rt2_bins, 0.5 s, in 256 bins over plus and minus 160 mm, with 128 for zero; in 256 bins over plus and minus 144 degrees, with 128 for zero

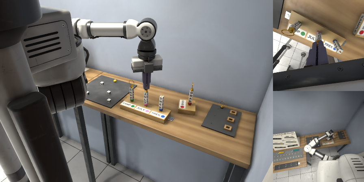R 610 26 925, 0 0 -100, 76 -66 0, 2. Base. Camera 50 -386 1323, 66 54 -52, 63 -77 -1

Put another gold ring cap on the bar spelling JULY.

0 128 127 129 128 128 75 255 128 128 128
